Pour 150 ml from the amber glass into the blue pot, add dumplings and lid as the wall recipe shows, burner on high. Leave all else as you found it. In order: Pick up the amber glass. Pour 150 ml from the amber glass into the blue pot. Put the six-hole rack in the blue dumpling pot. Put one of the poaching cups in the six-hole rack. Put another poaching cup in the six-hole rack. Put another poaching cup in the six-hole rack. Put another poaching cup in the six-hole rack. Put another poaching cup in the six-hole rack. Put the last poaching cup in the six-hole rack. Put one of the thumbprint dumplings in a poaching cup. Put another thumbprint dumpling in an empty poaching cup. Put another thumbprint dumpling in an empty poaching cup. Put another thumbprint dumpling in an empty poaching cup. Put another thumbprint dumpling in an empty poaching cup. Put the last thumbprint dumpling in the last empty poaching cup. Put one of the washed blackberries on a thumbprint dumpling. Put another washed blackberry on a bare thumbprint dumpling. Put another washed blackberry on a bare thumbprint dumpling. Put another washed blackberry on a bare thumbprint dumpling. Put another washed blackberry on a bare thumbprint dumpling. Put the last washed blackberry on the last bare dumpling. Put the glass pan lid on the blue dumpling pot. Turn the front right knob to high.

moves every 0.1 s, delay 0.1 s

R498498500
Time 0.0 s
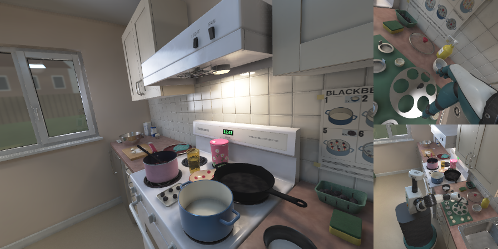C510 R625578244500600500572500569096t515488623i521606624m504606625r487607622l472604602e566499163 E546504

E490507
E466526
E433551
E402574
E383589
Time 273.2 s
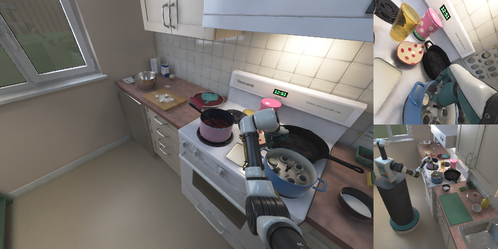C538 R601624366519597484577495564010t515529624i515564625m507543569r490540561l479540556e554612289 E502538

R509498482497510502500
hold
hold
hold
R501511498499500499500
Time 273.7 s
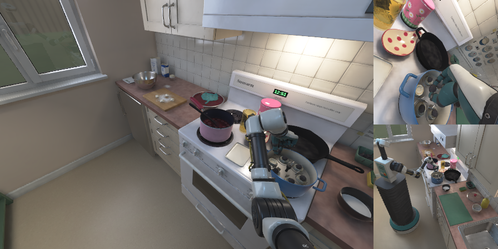C538 R604624360514597479584500555010t515529624i515564625m507543569r490540561l479540556e558613287 E502538

R503523497
R502528497499500500500
R501524499
R499521499t499504499m500501499r500501499l500500499
R498516499t499503499i500498500
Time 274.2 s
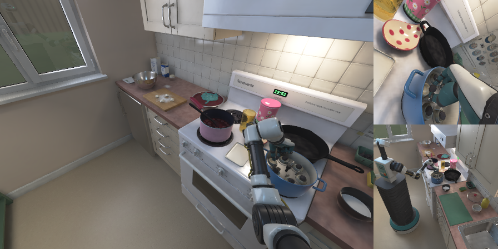C538 R605636359514596477584500555010t515529624i515564625m507543569r490541561l479540556e558616284 E502538

R498508499t500501500i500499500m500499500r499500500l500499500
R499502499t501499500i500501500m500499501r500499501l500500501
Rt501497500i500503499
Ri500502500
Rt500498500
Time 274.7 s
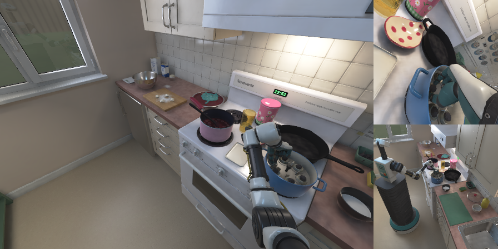C538 R605640359514596477584500555012t515527624i515565625m507543569r490540561l479540556e558617283 E502538

Ri500501500m500500502r500500502l500500501
Ri500501500l500499503
Rm499500502r500500502
Ri500501500m499500502r500500502
Rm500500502r500500502l501500501
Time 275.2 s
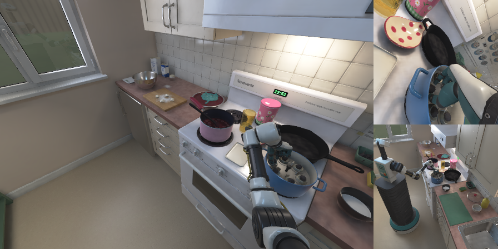C538 R605640359514596477584500555015t515525624i515568625m506543571r490540564l478539558e558617283 E502538

Rm500500502
R499490499m500501502
R499476499
R500460498
R502449497
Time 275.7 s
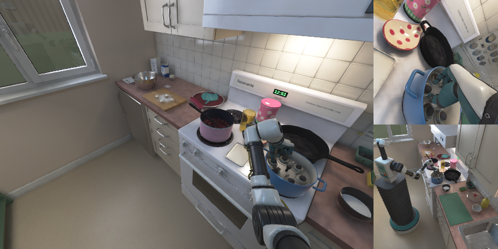C538 R605634359515596478584500555016t515525624i515569625m506543574r490540565l479539559e558616284 E502538

R514451493501500501500
R532465485503501501500
R547482479504502502500
R554492476504502503500
R555496475504502503500
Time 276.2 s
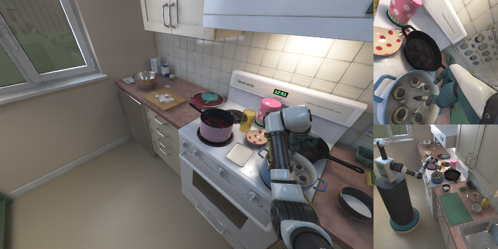C538 R620617353512598481585500553016t515525624i515569625m506544574r490540565l479539559e571611285 E502538

R554497476505502502500
R553497476505501502500
R554497476504501502500
R553497476504502502500
R554498476505502502500
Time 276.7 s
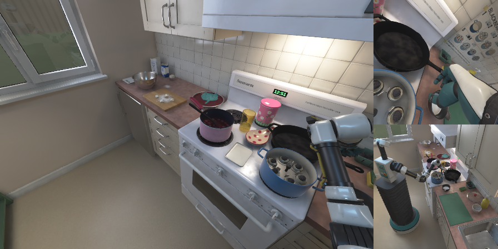C538 R648617342507599488586500551016t515525624i515569625m506544574r490540565l479539559e597606268 E502538

R554498475505502502500
R554498475505502502500
R554497475505502502500
R554497476505502502500
R548497479504501502500
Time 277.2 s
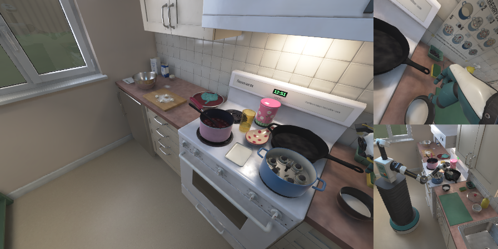C538 R676617330502600496588500548016t515525624i515569625m506544574r490540565l479539559e614592252 E502538

R539498482503501501500
R525498488502501500500
R510498494
hold
hold
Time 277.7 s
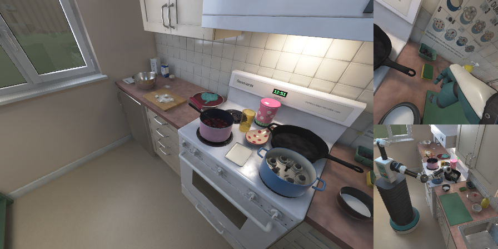C538 R691617324500600500588500547016t515525624i515569625m506544574r490540565l479539559e617585251 E502538

hold
R498499499
hold
R498499499
hold
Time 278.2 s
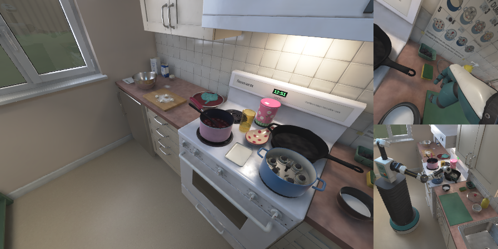C538 R691617324500600500588500547016t515525624i515569625m506544574r490540565l479539559e617585251 E502538

hold
hold
hold
B499498501
B497495502
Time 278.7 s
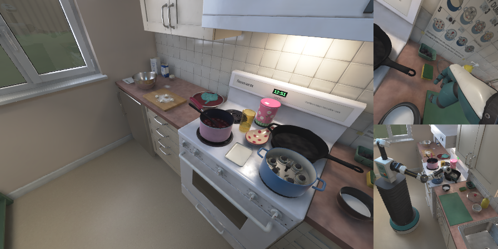C538 R691617324500600500588500547016t515525624i515569625m506544574r490540565l479539559e617585251 E502538

B496492503
B495489504
B493486505
B491484506
B490482507
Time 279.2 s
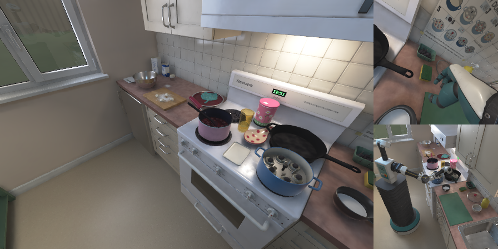C538 R692617323500600500588500547016t515525624i515569625m506544574r490540565l479539559e617585251 E502538

B490480507
B488477508
B487475509
B486473510
B485471510
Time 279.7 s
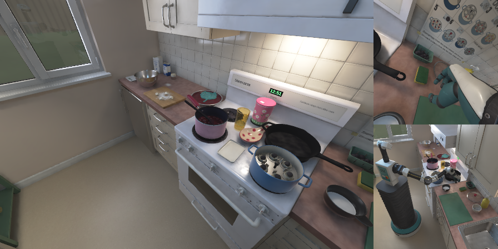C538 R692617324500600500588500547016t515525624i515569625m506544574r490540565l479539559e616585252 E502538

B485470511
B484468512
B483467512
B482465513
B482465513
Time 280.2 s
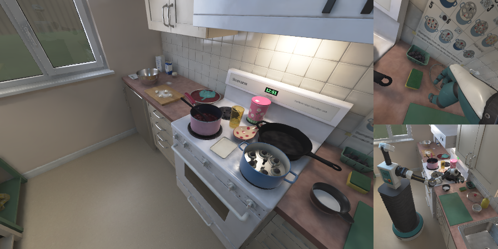C538 R692617324500600500588500547016t515525624i515569625m506544574r490540565l479539559e616585252 E502538

B482464513
B482463513
B481463513
B481463514
B481463514
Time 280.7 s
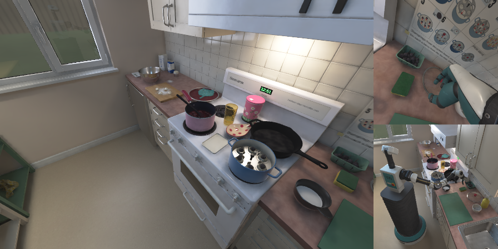C538 R691617324500600500588500547016t515525624i515569625m506544574r490540565l479539559e615585252 E502538

B481464513
B482464513
B482464513
B482465513
B483467512
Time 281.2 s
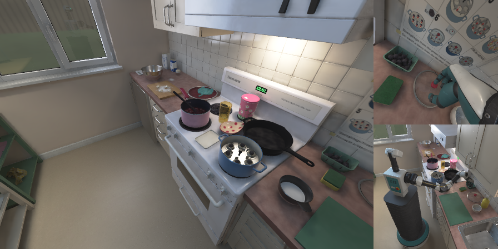C538 R691617324500600500588500547016t515525624i515569625m506544574r490540565l479539559e616585252 E502538

B484468512
B485469511
B485471510
B486473510
B487474510
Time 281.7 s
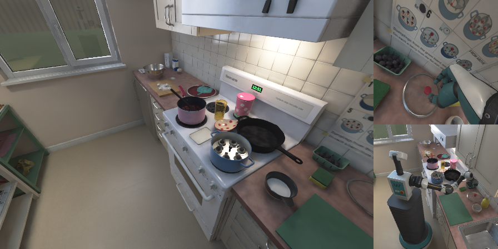C538 R691617324500600500588500547016t515525624i515569625m506544574r490540565l479539559e616585252 E502538

B488476509
B489479508
B490481507
B491484506
B493487505
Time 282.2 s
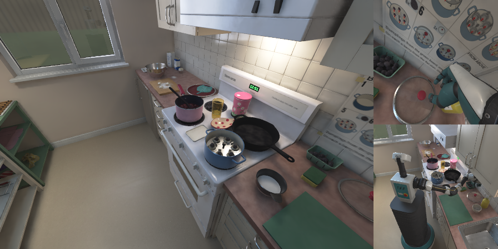C538 R691617324500600500588500547016t515525624i515569625m506544574r490540565l479539559e616585252 E502538

B494489504
B496491503
B497494502
hold
hold
